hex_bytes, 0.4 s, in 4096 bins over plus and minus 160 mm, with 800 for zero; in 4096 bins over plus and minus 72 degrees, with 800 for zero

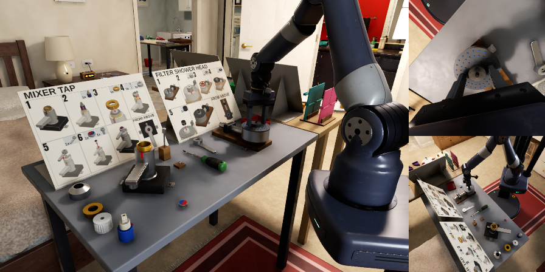R 204 374 999, -1 100 0, -92 -1 -40, 55. Base. Camera 1271, 0 40 92, 100 -1 0

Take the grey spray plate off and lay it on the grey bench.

80680180E800800800BF7800800800
